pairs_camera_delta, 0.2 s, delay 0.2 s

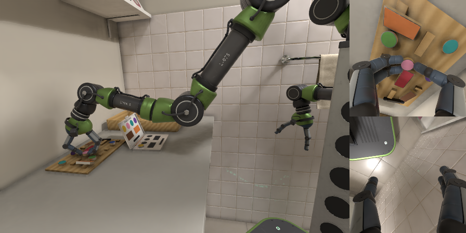R 588 112 953, -12 85 50, -54 -48 69, 126, tips 0 -75 146, 12 74 147, -12 74 147. L -337 144 722, 10 96 27, -98 14 -12, 19, tips 0 20 129, 12 -17 131, -12 -17 130. Base. Camera 1130, -5 -96 -26

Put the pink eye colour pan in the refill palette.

R: position x=+0 y=+0 z=+0 rotation rx=+0.0 ry=+0.0 rz=+0.1 index index_x=+0 index_y=+0 index_z=+0 middle middle_x=+0 middle_y=+0 middle_z=+0 | L: position x=-1 y=-16 z=-4 rotation rx=+0.0 ry=+0.0 rz=+0.0 grip=-3 thumb thumb_x=+0 thumb_y=-1 thumb_z=+0 index index_x=+0 index_y=+1 index_z=-1 middle middle_x=+0 middle_y=+1 middle_z=-1 | base forward=+0 left=+0 turn_left=+0.0
